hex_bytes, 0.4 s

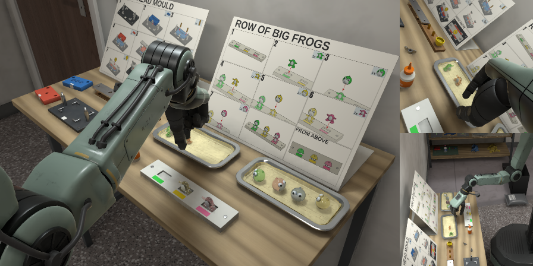R -50 469 651, 0 100 -2, 23 1 97, 8, tips 20 37 148, 21 76 150, 8 52 89, -13 48 79. Camera 551, -2 57 82, 100 3 0

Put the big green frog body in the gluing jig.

A56BBC8107F88104F2EB8800800800800800800800800800800800800
